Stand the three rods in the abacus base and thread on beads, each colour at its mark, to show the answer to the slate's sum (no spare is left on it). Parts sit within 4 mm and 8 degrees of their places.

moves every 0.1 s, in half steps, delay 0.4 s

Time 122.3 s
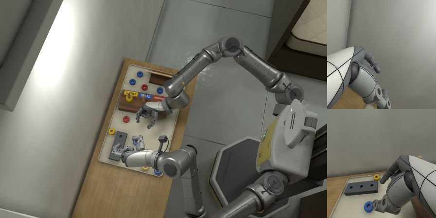C569 R490902385465573442415500552027t514521634i516581635m507547580r489543571e590839461 L478803335464557573589499545027t515479623i516419624m507453580r489457571e554840258

R502514499
hold
R503498501
hold
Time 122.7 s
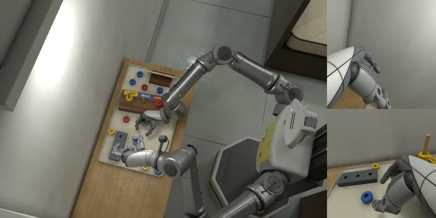C569 R488919382464574443416500555027t514521634i516581635m507547580r489543571e584849455 L479803335464557573589499545027t515479623i516419624m507453580r489457571e554839258

R498502492
R486510476500502500500
R477520465
R475526461
R480528470
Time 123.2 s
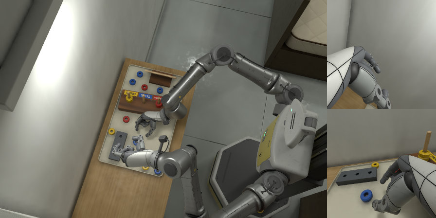C569 R488920382463574444416500555027t514521634i516581635m507547580r489543571e583850455 L479802335464557573589500545027t515479623i516419624m507453580r489457571e554840258

R488526479501502502500
R494518490
R501508497
R503500501500500500500
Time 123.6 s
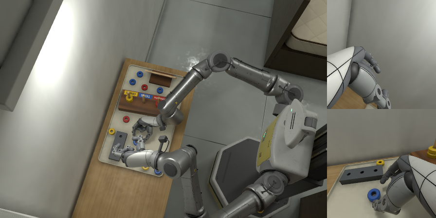C569 R484925375463574444417501555027t514521634i516581635m507547580r489543571e579855447 L478803335464557573589499545027t515479623i516419624m507453580r489457571e554840258

hold
R503498501
Rt500503500i500497500
Rt501505500i500496500
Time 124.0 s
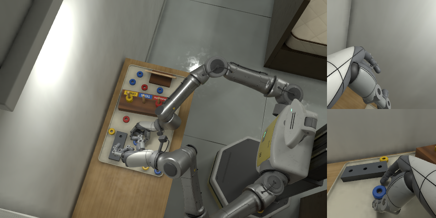C569 R481929372463574445417500556027t514521634i516581635m507547580r489543571e577858443 L479803335464557573589499545027t515479623i516419624m507453580r489457571e554839258

Ri500496500
Rt501504500i500496500
Rt501503500i500496500
Rt501503500i500496500
Rt500499500i500501500
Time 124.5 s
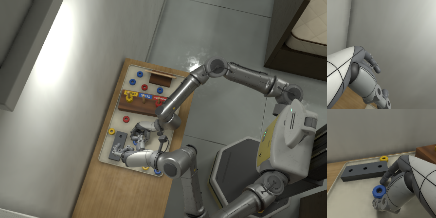C569 R481929372463575445417500556022t514524634i516578635m507547580r489543571e577858443 L479803335464557573589499545027t515479623i516419624m507453580r489457571e554840258

Rt500503499i500497499r500500499
Rt501508498i501492498m500500497r500500497
Rt501511498i501489498r500500497
R503486501t500510498m500500496r500500497
R503464501t500510498m500500497r500500497
R505438509500498500500t500510498i501490498m500500497r500500497
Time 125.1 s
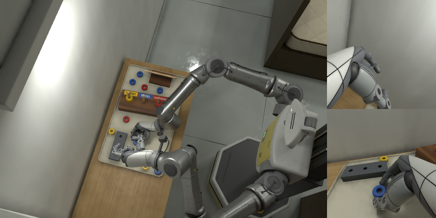C569 R481929372463575445417500556019t515526634i516575635m507547580r489543571e577858443 L479803335464557573589499545027t515479623i516419624m507453580r489457571e554840258

R506418522500494500500t500510498m500500497r500500497
R508406534500490500500t500510498m500500497r500501497
R508402542500488500500t500510498m500500497r500501497e531456542
R509402548500486500500t500510498m500500497
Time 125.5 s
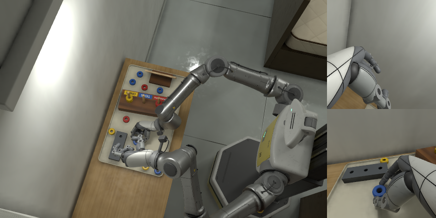C569 R481926371463574445417500556017t515528634i516574635m507547575r489543567e577856444 L478803335464557573589499545027t515479623i516419624m507453580r489457571e554840258

R510404554500486500500t500510498m500500497r500501498
R513416566498486501500t500510498m500501497
R516434581498484501500t500510498r500501499
R517454594499484498500t500510498r500502499
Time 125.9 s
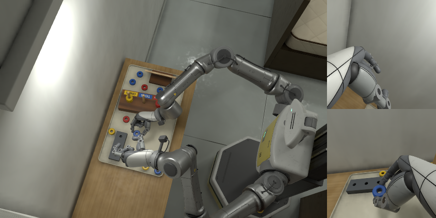C569 R482907378466575443414500551017t515528634i516574635m507547572r489544563e583846451 L479802335464557573589500545027t515479623i516419624m507453580r489457571e554840258

R519476602499486498500t500510498
R519494606498486501500t500510498
R518506605498486501500t500510498
R517514603498486501500t500510498
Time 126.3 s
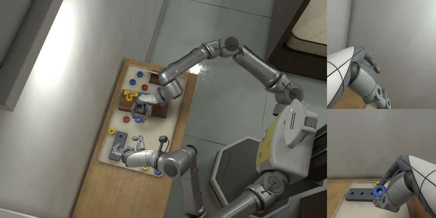C569 R485889392472575440409499541017t515528634i516574635m507548568r489545561e591843465 L479803335464557574589499545027t515479623i516419624m507453580r489457571e554840258

R519522597500488500500t500510498
R518524584500490500500t500510498
R514520561500492500500t500510498
R507512537500494500500t500510498
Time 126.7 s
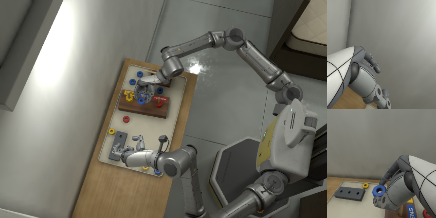C569 R488886414479575437405500532017t515528634i516574635m507548568r489547560e600853481 L479802335464557573589500545027t515479623i516419624m507453580r489457571e554840258

R503506514t500510498
Rt500510498
Rt500510498
Rt500510498
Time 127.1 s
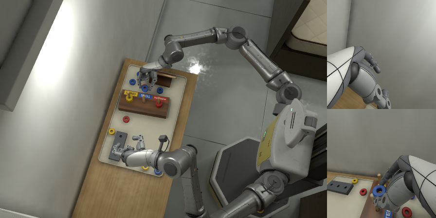C569 R492891432484574435403500525017t515528634i516574635m507548568r489547560e606864489 L479802335464557573589500545027t515479623i516419624m507453580r489457571e554840258

R501498490t500510498
R496498472t500510498
R492498458t500510498
R491500457t500510498
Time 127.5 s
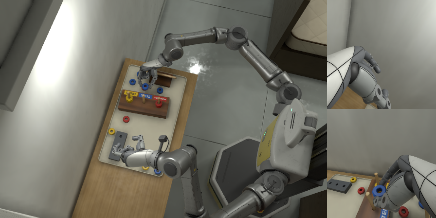C569 R492892434485574435403500523017t515528634i516574635m507548568r489547560e606866490 L479803335464557573589500545027t515479623i516419624m507453580r489457571e554840258

R495506466t500510498
R499518482t500510498e491504492
R502528496t500510498
R503536501t500510498
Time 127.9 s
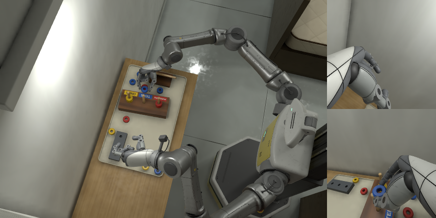C569 R491892429485574435403500523017t515528634i516574635m507548568r489547560e604865487 L479802335464557573589500545027t515479623i516419624m507453580r489457571e554840258

R503550501t500510498
R503562501t499510498
R504566502t499510498
R504564502t499510498
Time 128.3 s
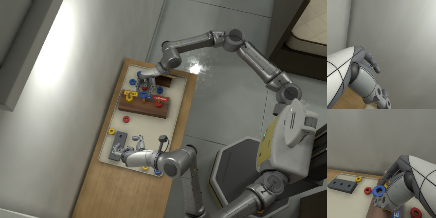C569 R490896424485575435403500523017t515528634i516574635m507548568r489547560e602865486 L479802335464557573589500545027t515479623i516419624m507453580r489457571e554839258

R503554501t499510498
R503542501t499510498
R503526501t499510498
Rt499510498
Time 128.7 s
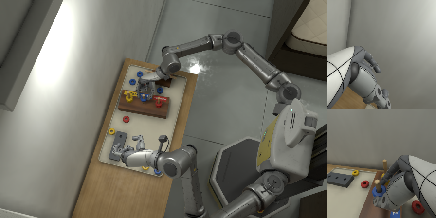C569 R490909425485575435403500523017t515528634i516574635m507548568r489547560e602872487 L479803335464557573589500545027t515479623i516419624m507453580r489457571e554839258

Rt499510498
Rt499510498
Rt499510498
R502498499500502500500t500505499i501495499
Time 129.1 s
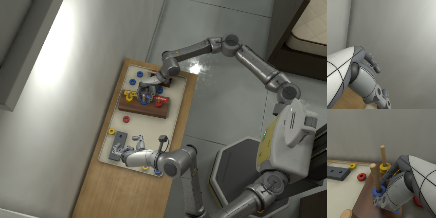C569 R490919425485574435403500523017t515528634i516574635m507548568r489547560e602878487 L479803335464557573589500545027t515479623i516419624m507453580r489457571e554839258

R504498500500504500500t500500499i500499500
R504498500500506500500t500499500i500501500
R504498500498508501500
R503498501500508500500t500499500i500501500
R503498501500506500500i500501500
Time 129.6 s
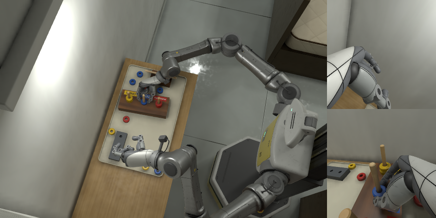C569 R490919425484575435403500524017t515528634i516574635m507548568r489547560e602878487 L479803335464557573589500545027t515479623i516419624m507453580r489457571e554839258

R507490508500504500500t500498500i500503500
R509476525i500502500
R507452540503502501500t500498500m500499505r500498504e512478509
R498432549506502499500m500498508r500499505
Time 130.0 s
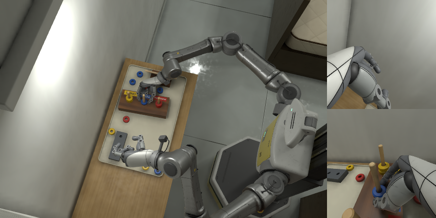C569 R490919425481574436404500529020t514526634i516575635m507548568r489547560e603875487 L479802335464557573589500545027t515479623i516419624m507453580r489457571e554840258

R482420554510502497500m500499509r500499506
R468422560513504495500m500500507r500499506
R456448569515504494500r500499505
R449486575516504496500r500499504
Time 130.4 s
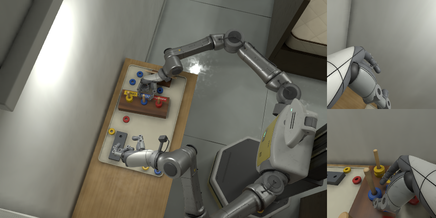C569 R490914430479575437405500531023t514524634i516578635m507548569r489546561e605871489 L479803335464557573589500545027t515479623i516419624m507453580r489457571e554840258

R449526573516504496500m499500501r500499502
R459556561516506496500
R470564545514506497500
R482556529511504499500
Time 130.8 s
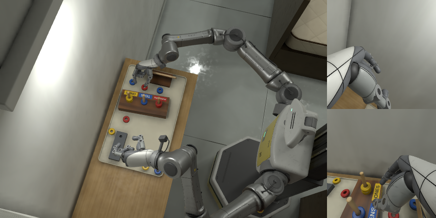C569 R484900443481581444406501533023t514523634i516578635m507547579r489544569e602865486 L479802335463557573589500545027t515479623i516419624m507453580r489457571e554840258

R493538516507502500500
R499516505
hold
hold
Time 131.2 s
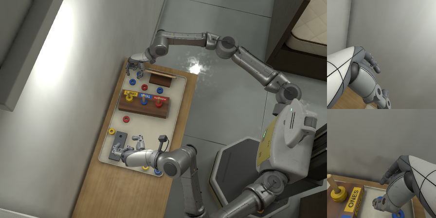C569 R474909457483587453407501536023t514523634i516578635m506547580r489543571e594870478 L478803335464557573589500545027t515479623i516419624m507453580r489457571e554840258

hold
R503520498
R502540496502502499500
R501550497
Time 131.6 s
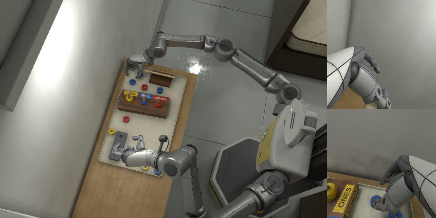C569 R473914459482588456407500537023t514523634i516578635m506547580r489543571e592873476 L479802335464557573589500545027t515479623i516419624m507453580r489457571e554840258

R502546496
R503540498
R504532500
R503516501
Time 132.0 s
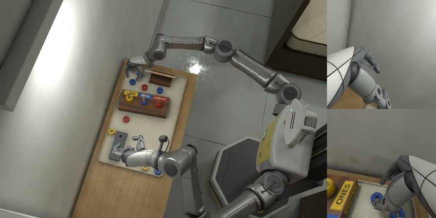C569 R472920459482588457407500537023t514523634i516578635m506547580r489543571e592875476 L479803335464557573589500545027t515479623i516419624m507453580r489457571e554840258

R503504501
hold
hold
Rt500501500i500499500
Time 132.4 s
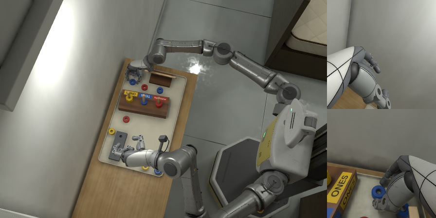C569 R473929459483589457407500537023t514523634i516578635m506547580r489543571e592880476 L479802335464557573589500545027t515479623i516419624m507453580r489457571e554840258

Rt501504500i500495500
hold
Rt501504500i500495500
Rt499500500i500499500
Rt500504499i500495499m500500499r500500499
Rt501509498i501490497m500500497r500500497
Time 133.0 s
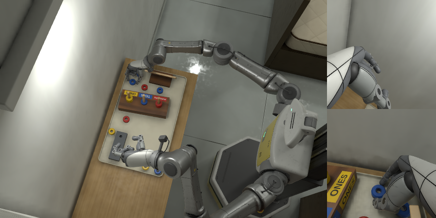C569 R472929459482589457407500537019t514526634i517575635m506547580r489543571e592881476 L479803335464557573589500545027t515479623i516419624m507453580r489457571e554840258

Rt501511498i501489497m500500496r500500497
R504494500t500510498r500500497
R504476500t501511498i501490498m500500497r500500497
R502452499t501511498m500500497r500500497
R500430493t500511498m500500497r500500497
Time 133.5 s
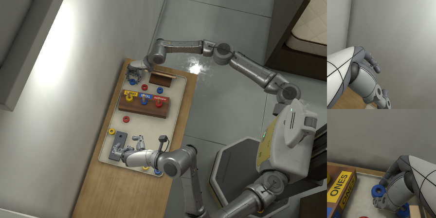C569 R472929459482589457407500537017t515527634i517573635m506547578r489543570e592881476 L479803335464557573589500545027t515479623i516419624m507453580r489457571e554840258

R497418486t500511498m500500497r500501497
R485418462t500511498m500500497r500501497
R472424440499502498500t500510497m500500497r500501497
R466430429t500510497m500501497r500501498
